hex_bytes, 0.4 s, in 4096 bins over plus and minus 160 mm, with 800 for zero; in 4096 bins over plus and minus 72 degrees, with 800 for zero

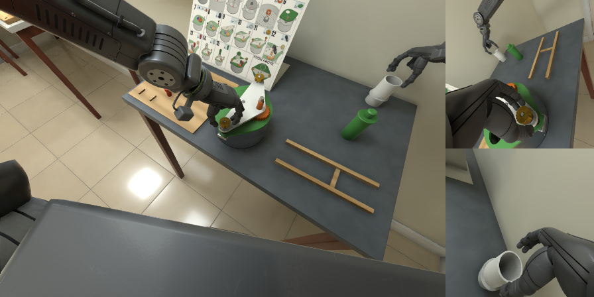R 553 376 478, 0 100 0, -3 0 100, 63, tips 13 2 104, 20 77 106, 5 77 105, -9 33 55, -18 33 50. L 4 348 277, -1 100 1, -96 0 -29, 33, tips 13 -17 104, 20 -62 106, 5 -62 105, -9 -34 54, -18 -33 49. Base. Head 10 60. Camera 487, 0 87 50, 100 0 0

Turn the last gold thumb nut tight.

8098057FF80080080037E8008008008008008008008008008008008008008008008007FE8107FA7FF4BD96C800800800800800800800800800800800800800800800800800800800800
